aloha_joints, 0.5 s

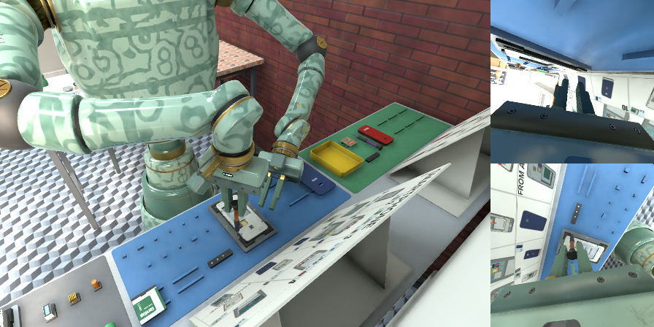R joints 78 15 -85 81 108 -107 -22, 495 -45 133, 0 0 -100, -85 -53 0, 17. L joints 47 43 -83 97 52 -7 1, 471 60 51, 46 -77 -45, 86 51 1, 16. Torso joints 370. Base. Camera 793 -236 542, -62 45 -64, 59 80 -1
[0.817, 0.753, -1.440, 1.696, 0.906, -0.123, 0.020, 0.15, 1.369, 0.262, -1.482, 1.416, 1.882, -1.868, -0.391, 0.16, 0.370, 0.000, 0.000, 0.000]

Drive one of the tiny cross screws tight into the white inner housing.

[0.814, 0.747, -1.435, 1.693, 0.906, -0.129, 0.023, 0.15, 1.375, 0.052, -1.501, 1.259, 1.868, -1.859, -0.338, 0.00, 0.370, 0.000, 0.000, 0.000]
